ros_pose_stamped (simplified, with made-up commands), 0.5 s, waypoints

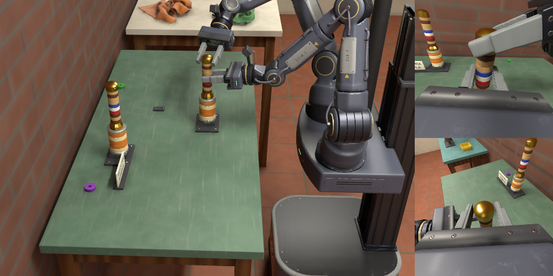R 500 12 1004, 29 83 -47, 94 -33 0, 44. L 499 8 945, 98 -15 -14, -15 -99 1, 31. Base. Camera 430 1582 1760, 4 -83 -56, -100 -4 0
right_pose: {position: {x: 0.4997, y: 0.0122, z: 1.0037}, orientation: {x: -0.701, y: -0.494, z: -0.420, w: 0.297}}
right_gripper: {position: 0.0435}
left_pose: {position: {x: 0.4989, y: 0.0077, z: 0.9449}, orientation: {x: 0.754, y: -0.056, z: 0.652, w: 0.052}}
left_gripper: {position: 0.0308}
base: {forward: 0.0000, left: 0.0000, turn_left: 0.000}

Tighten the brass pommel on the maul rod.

right_pose: {position: {x: 0.5037, y: 0.0220, z: 1.0045}, orientation: {x: -0.701, y: -0.493, z: -0.420, w: 0.297}}
right_gripper: {position: 0.0035}
left_pose: {position: {x: 0.4993, y: 0.0080, z: 0.9451}, orientation: {x: 0.752, y: -0.057, z: 0.654, w: 0.050}}
left_gripper: {position: 0.0478}
base: {forward: 0.0000, left: -0.0001, turn_left: 0.000}
